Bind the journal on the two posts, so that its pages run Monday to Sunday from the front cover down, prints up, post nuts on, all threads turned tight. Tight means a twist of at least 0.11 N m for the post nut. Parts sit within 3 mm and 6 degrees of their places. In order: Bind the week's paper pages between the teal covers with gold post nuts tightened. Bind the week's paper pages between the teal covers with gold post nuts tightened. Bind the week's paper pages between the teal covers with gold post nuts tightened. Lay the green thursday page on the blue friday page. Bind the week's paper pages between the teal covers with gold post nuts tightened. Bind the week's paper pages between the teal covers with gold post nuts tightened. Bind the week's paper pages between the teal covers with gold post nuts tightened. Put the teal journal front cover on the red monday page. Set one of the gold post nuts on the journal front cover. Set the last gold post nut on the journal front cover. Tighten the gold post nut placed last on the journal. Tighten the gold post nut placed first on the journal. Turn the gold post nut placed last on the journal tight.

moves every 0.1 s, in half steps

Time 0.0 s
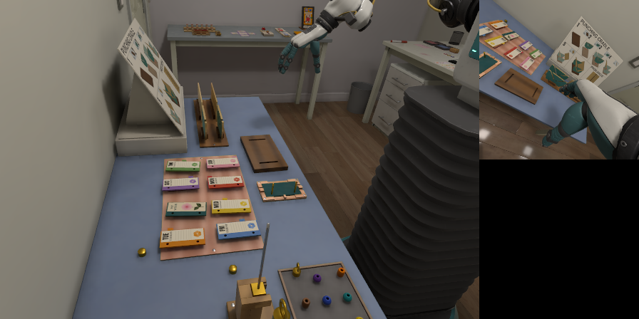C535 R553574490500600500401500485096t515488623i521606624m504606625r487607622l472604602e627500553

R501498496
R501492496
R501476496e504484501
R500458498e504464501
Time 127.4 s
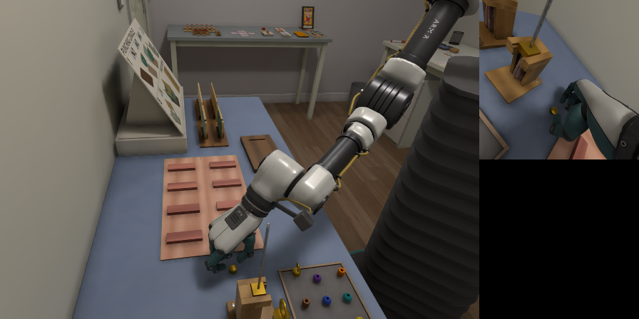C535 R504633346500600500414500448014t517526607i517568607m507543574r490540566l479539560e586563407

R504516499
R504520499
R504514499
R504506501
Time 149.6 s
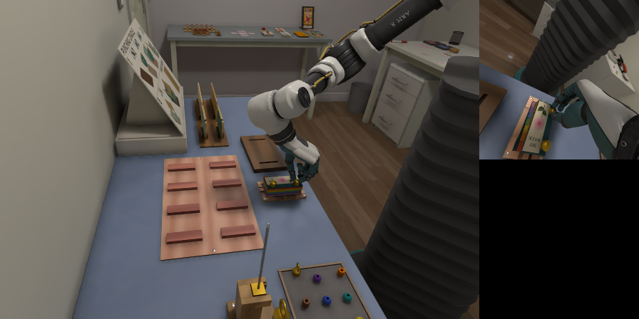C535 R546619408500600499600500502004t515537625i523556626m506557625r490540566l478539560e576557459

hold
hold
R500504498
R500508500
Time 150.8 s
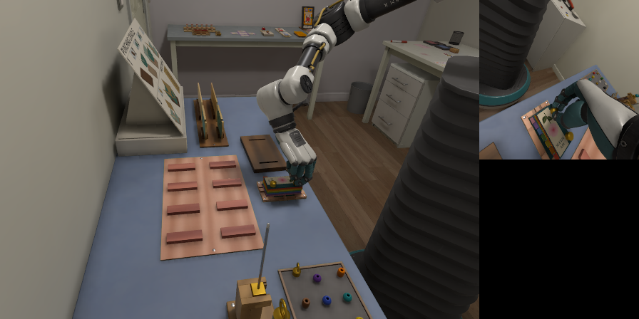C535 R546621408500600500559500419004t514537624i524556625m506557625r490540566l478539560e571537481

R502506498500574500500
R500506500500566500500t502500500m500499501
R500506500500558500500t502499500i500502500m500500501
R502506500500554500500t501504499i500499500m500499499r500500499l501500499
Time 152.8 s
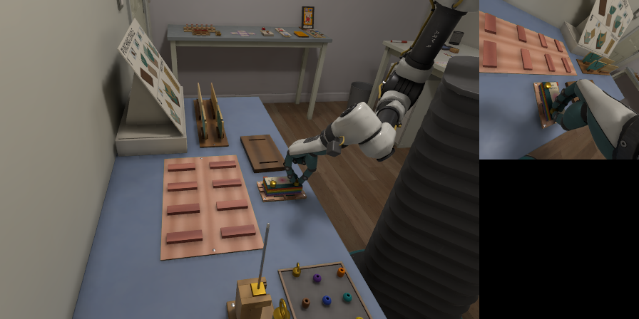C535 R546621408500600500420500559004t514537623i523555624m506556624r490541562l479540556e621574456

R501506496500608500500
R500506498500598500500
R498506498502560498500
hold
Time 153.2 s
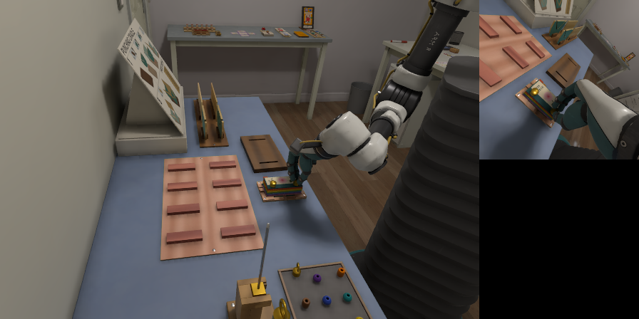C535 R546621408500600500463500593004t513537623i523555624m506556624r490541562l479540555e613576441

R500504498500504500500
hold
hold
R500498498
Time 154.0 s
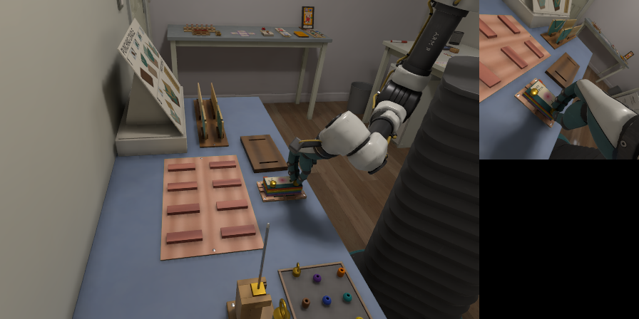C535 R546621408500600500464500593003t514538623i523555624m506556625r490541562l479540555e612576441

hold
R500498498
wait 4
R500498498
hold
R500500498500498500500t501502500m500498499
R500504498500494500500t500499500i501500500m499500500
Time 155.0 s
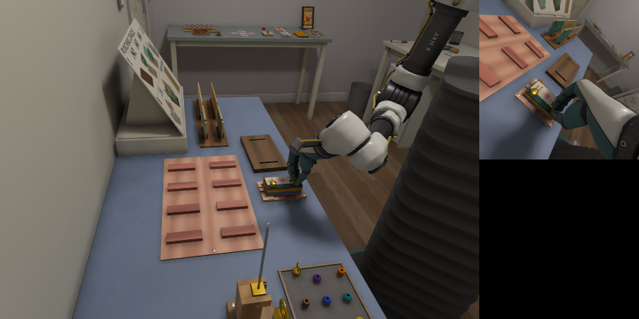C535 R546621408500600500463500593002t514538623i523555624m506556625r490541562l479540555e613576441

R498502498500492500500t500498500i500502500m500502500
R500490498500494500500t500496500i500505500m500505500
R500486498500472500500i500504500
R500488498500432500500i500503500m500503500r500500501l500500501
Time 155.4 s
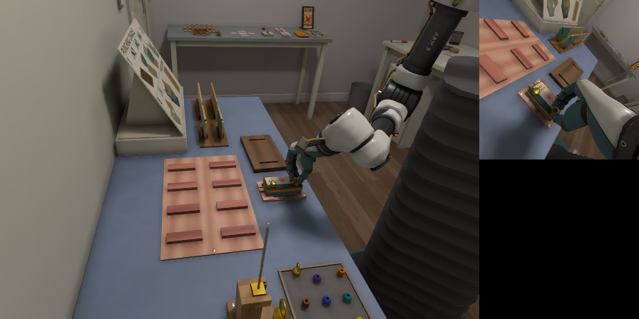C535 R546620408500600500447500585010t514534623i523559624m506561625r490541562l479540556e614576443

R504494501500402500500t501498501i500502501m500502501r500500502l500500502
R506496501500392500500t501498501i500502501l500499503
R504496501500390502500t501498500m500501500r500500502
R500496498500388502500t500498500i500501500r500500502
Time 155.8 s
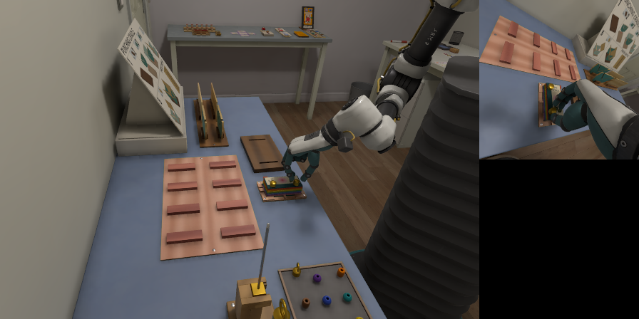C535 R546619408500600500403500523014t515532624i523561625m506562625r490541564l478539558e622572462

R500498498500390502500l500500501
R500498498500390500500r500500501
R500498498498390500500
R498496498498390500500
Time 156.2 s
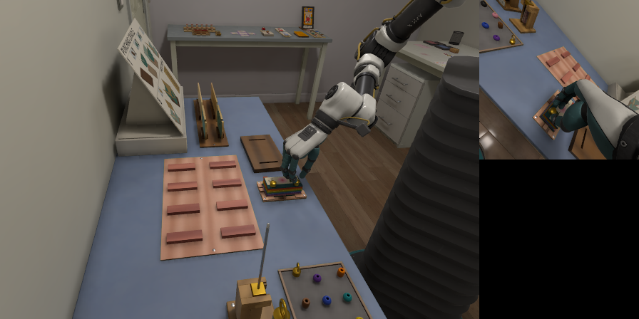C535 R546620409499600500416500446016t515531624i524562625m506563625r490541565l478539559e609556487

R500496498498398498500
R501496496500410498500
R499496494500420500500
R499496494498432500500
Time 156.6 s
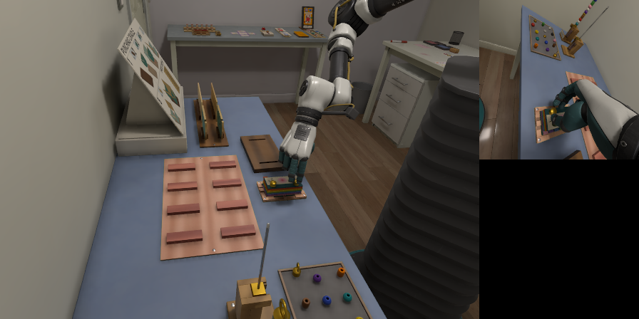C535 R546619408499600500466500406016t515531624i524562625m506563625r490541565l478539559e585534495

R501496496498444500500
R500496498500450500500
R502498498502452500500
R502498498502452500500
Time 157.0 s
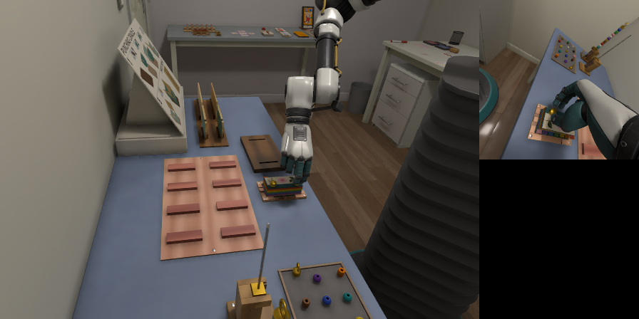C535 R546619408499600500498500400016t515531624i524562625m506563625r490541565l478539559e572524491

R502498498500452498500
R502496498500450498500
R503496496500448500500
R503498496500436500500
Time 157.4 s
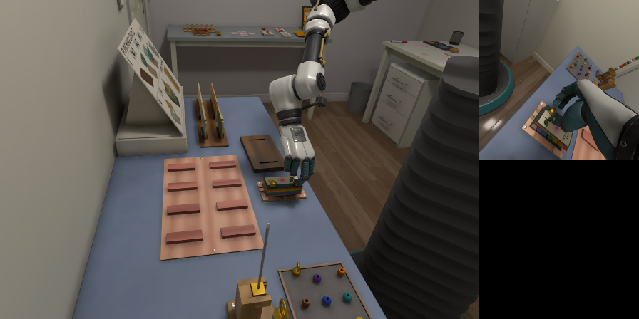C535 R546619408499600500538500408016t515531624i524562625m506563625r490541565l478539559e567523486

R502498498500422498500
R503496496500412498500
R500498498500410500500
R500500498502408500500
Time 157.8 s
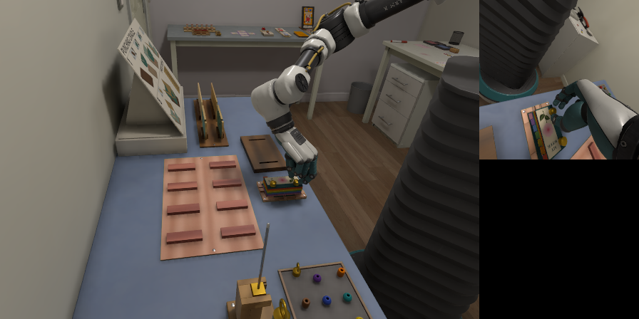C535 R546619408500600499586499449016t515531624i524562625m506563625r490541565l478539559e571541477

R500500498502402500500
R500500498502404500500
R502498498502434500500
R502498500504474501500
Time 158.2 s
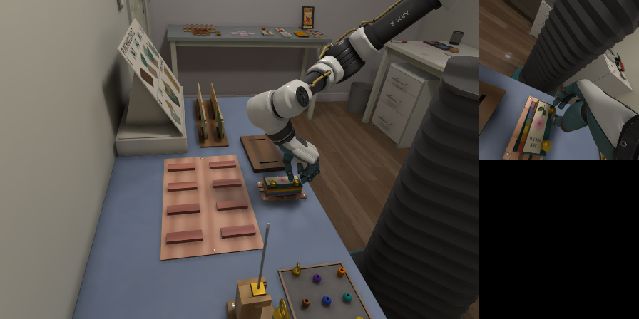C535 R546619408501600499600499502016t515531624i524562625m506563625r490541565l478539559e575557459

hold
hold
hold
hold
Rt500505500i500496500m500496500
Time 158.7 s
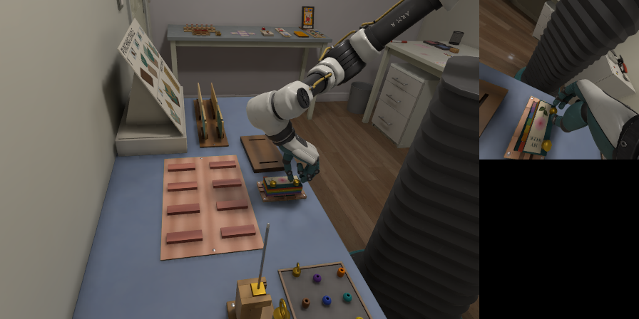C535 R546620408500600500600500502016t515531624i524562625m506563625r490541565l478539559e576557458

R502498498500500502500
Ri500495500m500495500
R500500500t500504499i500498499m500498499
R500502500t501513496i499494498m500494498r500500498l501500498
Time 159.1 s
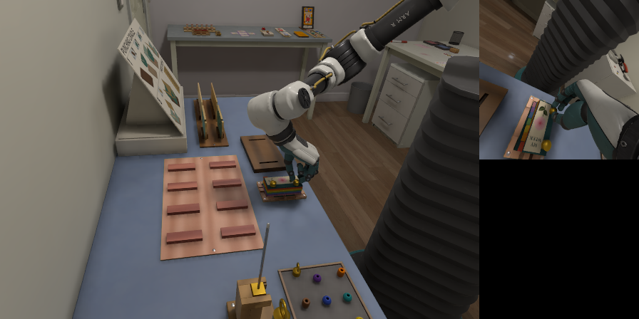C535 R546620408500600500600500502006t515536624i524557625m506557625r490541565l478539559e576558458

R502506498500502500500t500503499i500499500m500499500r500499500l501500500
R502508500500508500500t501508497i499496499m500496498r500500499l500500499
R500512500502522500500t502512495i499493498m500493497r500500497l500500497
R500512502502554500500t501506498i499496499m500496499l501500497
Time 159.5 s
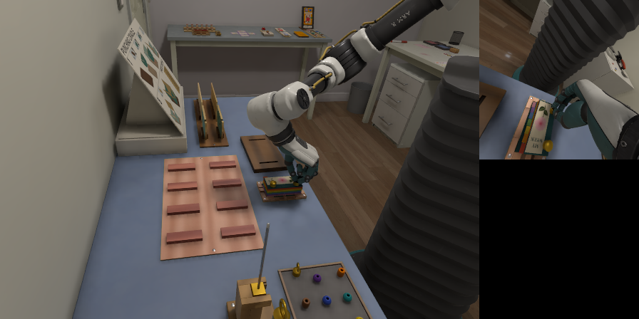C535 R546621408500600500600500495000t516543622i523555625m506555623r490540564l479539557e576557459

R502510502500586500500t500500501i500498499m500499500r500500497
R504510503498600500500t500498501m500503502r499501498l500501498
R504510501498600500500
R504508501498592500500t501500500m500502502r500501498
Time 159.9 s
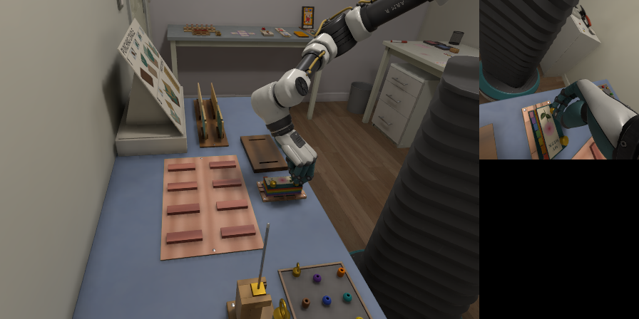C535 R546621408499600500581501442000t515543622i524555624m506552622r490541561l479540555e572542477

R504508501498586498500t501502499r500501498l500501499
R504508501500574498500t501503499i499497499m500502501r500501498l500501498
R502508500500564500500t501505499m500501501r500501498
R502508500500558500500t501506498i499496499r500501498l500500498
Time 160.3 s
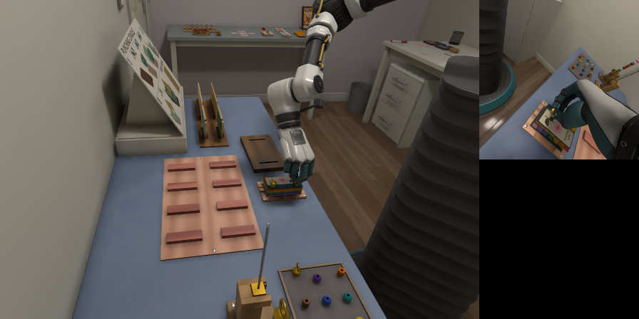C535 R546621408499600500531501405000t515542622i524555624m506551622r490542558l478541553e569528487

R502508500500554500500
R502508498500554500500
R502508498498554500500t501505499i499497499r500500499
R502506498498558500500t501505499
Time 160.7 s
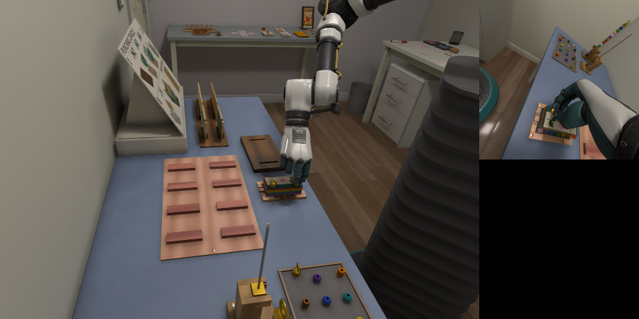C535 R546621408499600500493500400000t515542622i524554624m506551622r490543557l478541551e576529492

R502506498500560500500t501504499m500502501l500501500
R502508498500562500500t501503499i499498499
R502508498500568500500t501501500i499499500m500503502
R502508498500582500500
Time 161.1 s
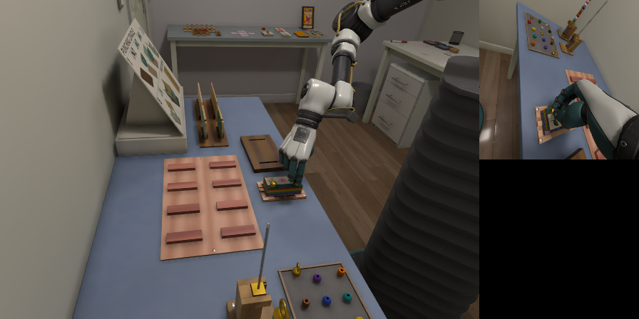C535 R546621408500600500450500413000t515542622i523555624m505551622r490543556l478542551e591540494

R502508498500596500500t501503499i500498499
R502508498500602500500t501502499
R503508496500604500500t501501500i500499500
R501508496500600500500t501502500
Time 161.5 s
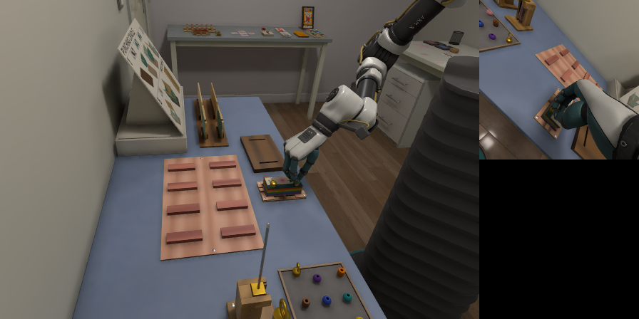C535 R546621409499600500406500467000t515542622i524554624m505551622r490543556l478542551e613560483

R501508496500596500500t501504499i499498499m501502501
R501508496500594500500
R501508496500598500500t501502499i500499499m500503501
R499508496500602500500m500503502
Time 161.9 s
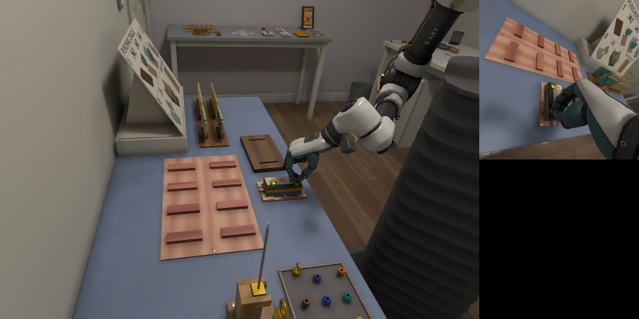C535 R546621408499600500407499536000t515541622i523555624m506551622r490543556l478542551e622573461

R499508496500604498500t501503499
R498508498500608498500t502507498i499497499m500501501
R498508498500600500500t502509497i499496499m500500501
R498508498502560500500
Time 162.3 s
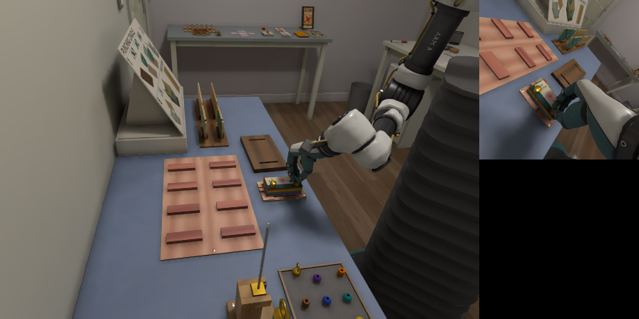C535 R546621408499600499455500590000t514542622i523554624m506551621r490543556l478542551e614576443

R498508498502522500500
Rt502508498
hold
R500498498t502506498i499497499m500502501
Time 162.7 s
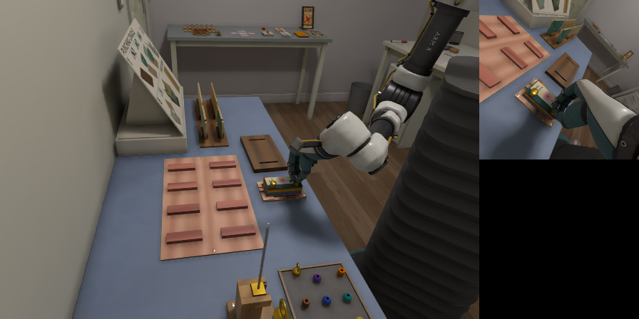C535 R546621408499600500464500593000t514542622i523554624m505550622r490543556l478542551e612576441

hold
hold
hold
hold
R502498498
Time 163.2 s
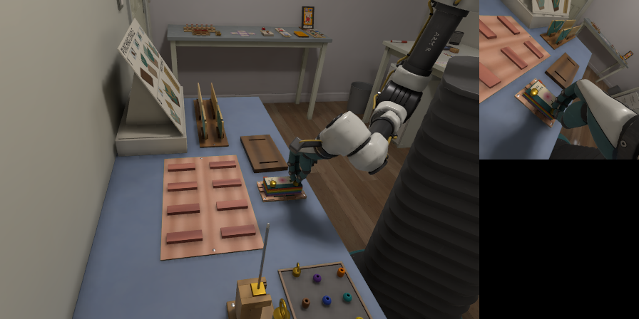C535 R546621408499600500464500593000t514542622i523555625m505551622r490543556l478542551e613576440

hold
hold
Rt501499500i500499499m501502501r500500501l501499500
R502498498r500500502l501499502
Rr500499502l501499502
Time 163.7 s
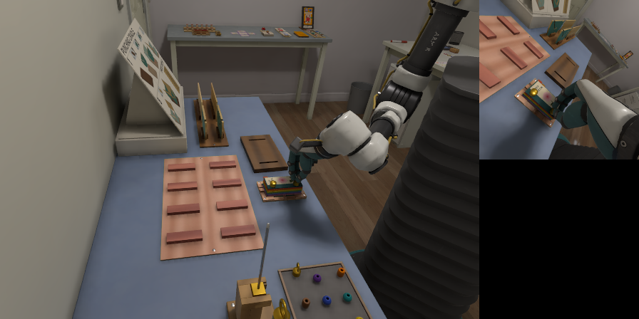C535 R547621408499600500464499593000t516542622i523555624m506553623r490542558l478541552e613576440

R500498498t500501500r500499502
Rt500502500i500498500
Rm500500501
R500504498500496500500t500499500i499500500m500502501r500500501l501500501
R498508500500492500500t500493501i500504500m500506502r499500503l501498503
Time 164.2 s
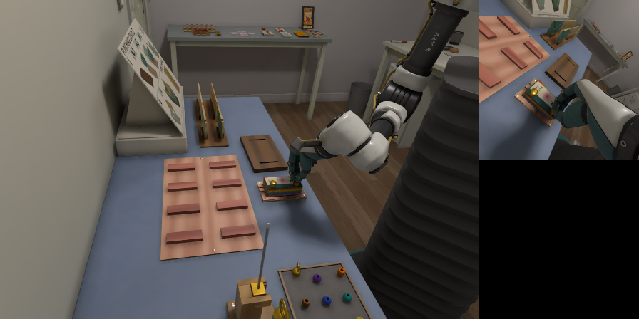C535 R546621408499600500463499593000t515542622i523554625m506553623r490542559l479541553e613576441

R498500500500492500500t500489502i501508501m500509502r500500504l501498504
R498490500500490500500t499489502i501507501m500510503r500500504l501498503
R498488498500456500500t499492502m500508503r500500502l500500502
R502490498500418500500t500497501m500502501r500500502l500500502
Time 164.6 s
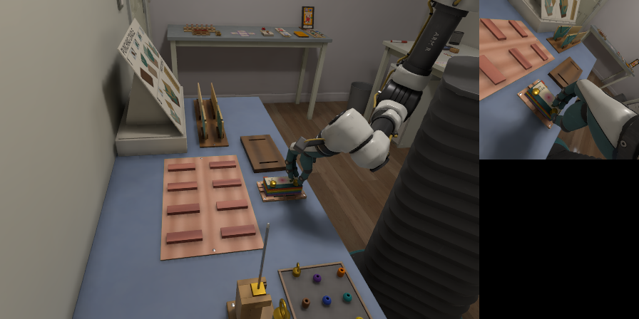C535 R546620408500600500449500586016t515531624i524562625m506563625r490541564l479538558e615576444

R506494501500396500500
R504496501500390500500t500501500r500499501l500500501
R502496500500388502500r500499501
R502498498500388502500
